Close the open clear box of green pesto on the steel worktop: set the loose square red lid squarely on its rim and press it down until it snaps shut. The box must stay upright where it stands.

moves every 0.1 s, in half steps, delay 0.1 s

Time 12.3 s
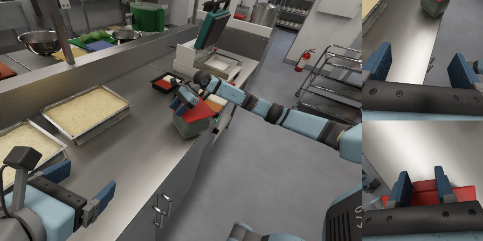C543 R506625399444577469452500588039e626623410 L465584294530541586594505465094e488631188

R500502500500500500525
hold
hold
hold
R500496500
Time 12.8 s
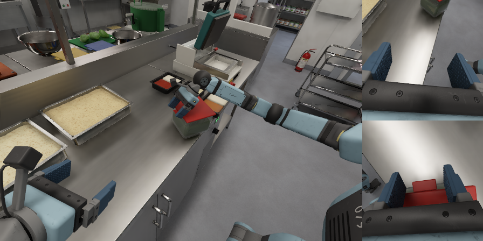C543 R506625399444577469452500588064e626623410 L465584294530541586594505465094e488631188

R500486500
R503472502
R516468508503500495500
R534470517507500488500
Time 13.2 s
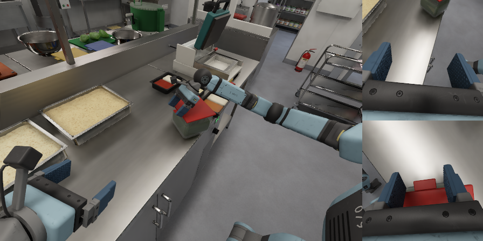C543 R507621399444577470452500588064e626621411 L465584294530541586594505465094e488631188

R548482525508500484500
R558498532510500480500
R560506533510500480500
R553510531509500482500
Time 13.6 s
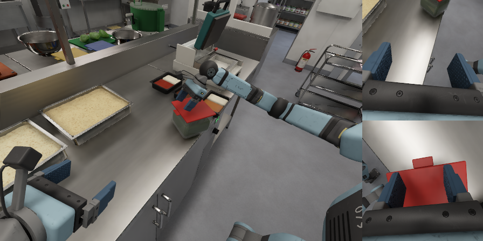C543 R518618405455586476452500588064e633615415 L465584294530541586594505465094e488631188

R535520520507500485500
R516526508504500490500
R505526503
R499520502501500498500
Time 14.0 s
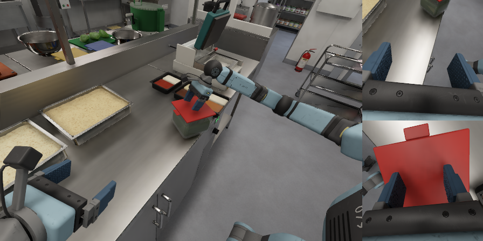C543 R524623409463591480453500588064e636615416 L465584294530541586594505465094e488631188

R500516500
R500518500
R500520500
hold
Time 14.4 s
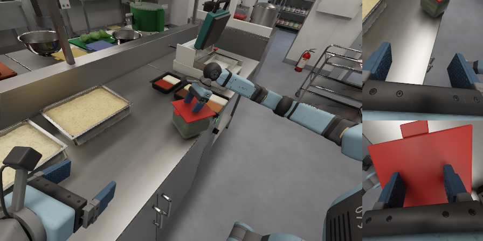C543 R524624409463591480453500588063e636615416 L465584294530541586594505465094e488631188

hold
R500498500
R501474498
R505438496
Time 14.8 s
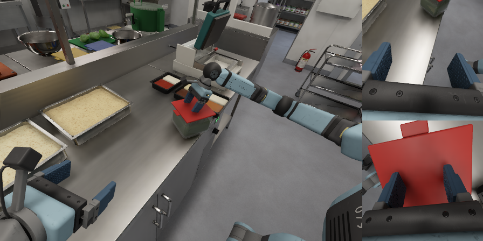C543 R524622409464591480453501588064e635614416 L465585294530541586594504465094e488631188

R515412488e491474506
R532412475
R550426463
R559436459
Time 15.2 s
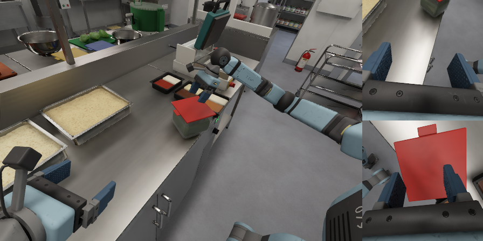C543 R531604404463591480453500588064e637609418 L465584294530541586594505465094e488631188

R560446458
R549460464
R534476476
R516488489
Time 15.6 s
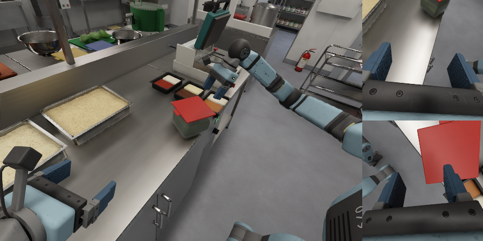C543 R542595397463591480453500588064e643606420 L465584294530541586594505465094e488631188

hold
hold
hold
hold
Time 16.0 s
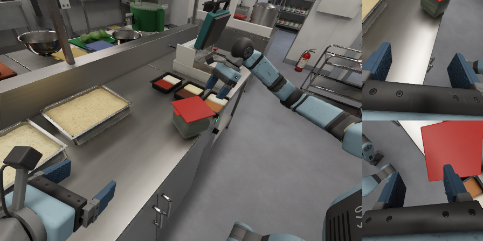C543 R543594396463591480453500588064e643605420 L465584294530541586594505465094e488631188

hold
hold
hold
hold
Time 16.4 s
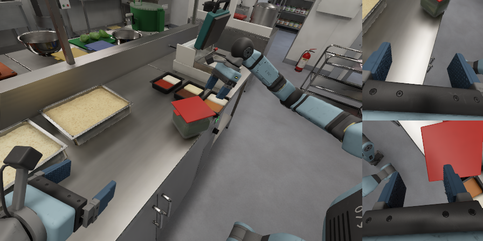C543 R543594396463591480453500588064e643605420 L465584294530541586594505465094e488631188

hold
hold
hold
hold
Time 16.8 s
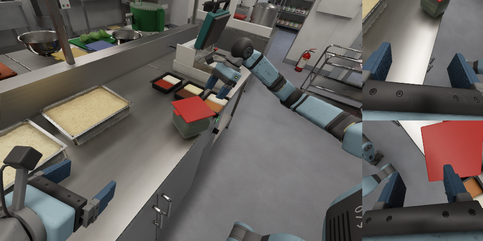C543 R543594396463591480453500588064e643605420 L465584294530541586594505465094e488631188

done
